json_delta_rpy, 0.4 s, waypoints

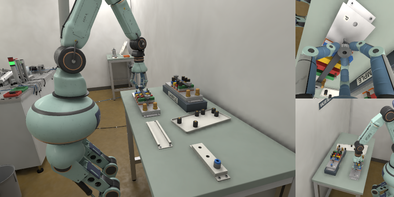R 323 131 84, 0 0 -100, 100 4 0, 23, tips 0 -20 146, 17 9 146, -17 10 146. Base. Camera 125 -886 390, 22 91 -35, 97 -25 -4

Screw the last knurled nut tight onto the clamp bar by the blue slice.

{"arm": {"position": {"x": 0.0, "y": 0.0, "z": 0.1}, "rotation": {"roll": 0.0, "pitch": 0.0, "yaw": -53.8}, "grip": 0.05, "thumb": {"thumb_x": 0.0, "thumb_y": 11.5, "thumb_z": -5.4}, "index": {"index_x": -16.9, "index_y": -8.2, "index_z": -9.6}, "middle": {"middle_x": 15.3, "middle_y": -8.9, "middle_z": -8.5}}, "base": {"forward": 0.0, "left": -0.1, "turn_left": 0.0}}
